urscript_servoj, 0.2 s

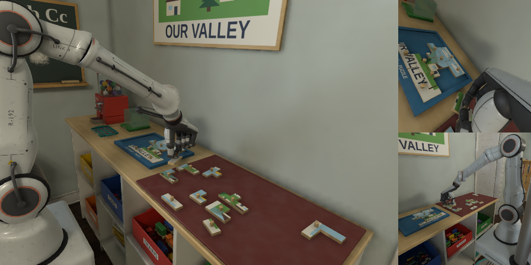R joints 0 1 120 24 37 -62, 577 80 58, -2 0 -100, 88 48 -2, 0, tips 25 52 154, 26 79 156, 9 64 90, -15 61 80, -32 60 72. Torso joints 355. Base. Camera 50 -639 479, 63 70 -33, 75 -65 5
servoj([0.0046, 0.0121, 2.0950, 0.4158, 0.6396, -1.0875])
rq_move(255)
set_thumb([0.025, 0.052, 0.154])
set_index([0.026, 0.079, 0.156])
set_middle([0.009, 0.064, 0.090])
set_ring([-0.015, 0.061, 0.080])
set_little([-0.032, 0.060, 0.072])
set_torso([0.355])
set_base([0.000, 0.000, 0.0000])

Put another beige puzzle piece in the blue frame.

servoj([-0.0825, -0.0246, 2.1373, 0.2668, 0.5201, -0.7133])
set_thumb([0.025, 0.056, 0.152])
set_index([0.027, 0.074, 0.153])
set_ring([-0.014, 0.061, 0.079])
set_little([-0.031, 0.060, 0.072])
set_base([0.000, 0.000, 0.0001])
